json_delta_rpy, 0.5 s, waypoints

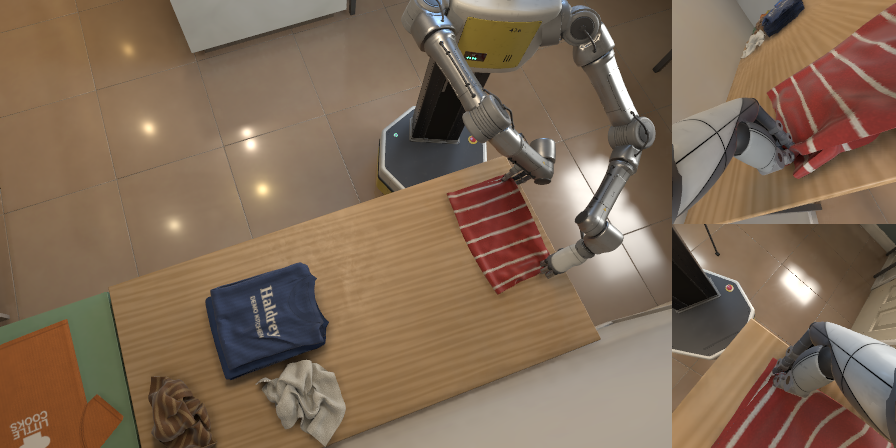R 395 158 823, 22 -53 -82, -36 73 -57, 0, tips 17 41 135, 25 55 136, 7 55 135, -11 56 131. L 714 277 822, 0 0 -100, -55 84 0, 0, tips 17 -43 133, 26 -56 136, 6 -52 134, -11 -56 131. Base. Camera 1182 -419 2459, -33 -2 -94, -7 100 0

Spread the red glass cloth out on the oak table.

{"right": {"position": {"x": -0.6, "y": -0.5, "z": 0.3}, "rotation": {"roll": 0.1, "pitch": -0.1, "yaw": 0.1}, "grip": 0.18, "thumb": {"thumb_x": -1.0, "thumb_y": -8.0, "thumb_z": 0.0}, "index": {"index_x": 0.0, "index_y": 13.0, "index_z": 0.0}, "middle": {"middle_x": -0.3, "middle_y": 12.0, "middle_z": 0.5}, "ring": {"ring_x": 0.0, "ring_y": 11.1, "ring_z": 0.0}}, "left": {"position": {"x": -0.3, "y": -0.8, "z": -0.1}, "rotation": {"roll": 0.1, "pitch": 0.0, "yaw": 0.0}, "grip": 0.18, "thumb": {"thumb_x": -1.0, "thumb_y": 8.8, "thumb_z": 1.3}, "index": {"index_x": -2.1, "index_y": -11.7, "index_z": -1.1}, "middle": {"middle_x": 0.5, "middle_y": -18.4, "middle_z": 1.2}, "ring": {"ring_x": 0.0, "ring_y": -10.2, "ring_z": 0.1}}, "base": {"forward": 0.0, "left": 0.1, "turn_left": 0.0}}
